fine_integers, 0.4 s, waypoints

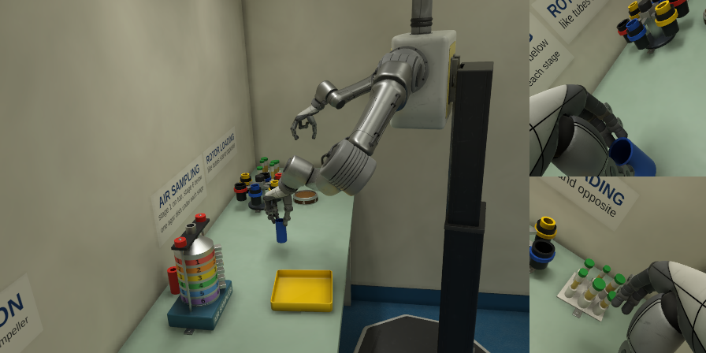R 599 -349 1053, -1 0 -100, 99 15 -1, 64, tips 12 11 134, 26 91 136, 7 91 136, -11 43 71. L 444 297 940, 0 0 -100, -93 36 0, 29, tips 15 -28 134, 25 -74 136, 6 -73 135, -11 -45 63. Base. Camera -153 1537 1589, 43 -84 -33, -90 -44 -8
59853,-34897,105281,-20457,-23757,78,6363,1208,1095,13401,2588,9077,13572,683,9078,13554,-1072,4341,7137,44443,29700,93977,17804,-25872,-58,2936,1488,-2797,13380,2524,-7386,13552,639,-7319,13499,-1068,-4458,6322,0,0,0

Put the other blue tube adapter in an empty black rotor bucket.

59908,-34937,105227,-20443,-23748,56,6351,1228,1129,13404,2586,9045,13572,681,9095,13557,-1092,4344,7061,49520,21632,97270,17404,-26137,-96,1376,1488,-4001,13084,2434,-6722,13415,638,-6834,13359,-1068,-4579,6032,-2,-3,0
